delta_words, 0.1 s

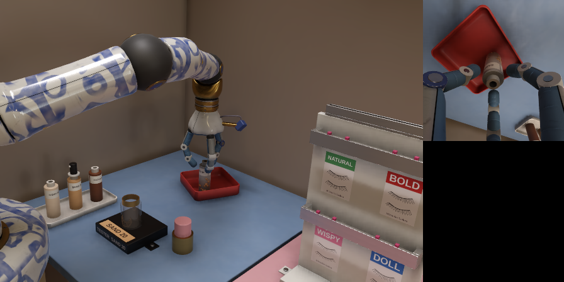R 1 457 1043, 1 100 1, -68 1 -73, 42, tips 0 -29 146, 25 14 146, -25 15 146. Base. Camera 543, 1 35 94, 100 -4 0

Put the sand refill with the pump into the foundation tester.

R left 1 up 30 open 1t500499500i500500500m499500500 B500500500
